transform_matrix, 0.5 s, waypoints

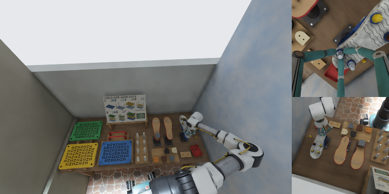R 381 -557 949, 0 0 -100, 7 -100 0, 19, tips 0 -16 199, 15 6 199, -13 9 199. Base. Camera 49 -35 2033, 63 -18 -75, -28 -96 -1
matrix: 0.998 0.067 -0.003 0.381 0.067 -0.998 0.002 -0.557 -0.003 -0.003 -1.000 0.949; gripper: 0.019; thumb: 0.000 -0.016 0.199; index: 0.015 0.006 0.199; middle: -0.013 0.009 0.199
base: 0.000 0.000 0.000

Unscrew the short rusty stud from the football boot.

matrix: 0.997 -0.080 0.001 0.398 -0.080 -0.997 0.003 -0.570 0.001 -0.003 -1.000 0.975; gripper: 0.025; thumb: 0.000 -0.019 0.200; index: 0.016 0.009 0.199; middle: -0.016 0.010 0.199
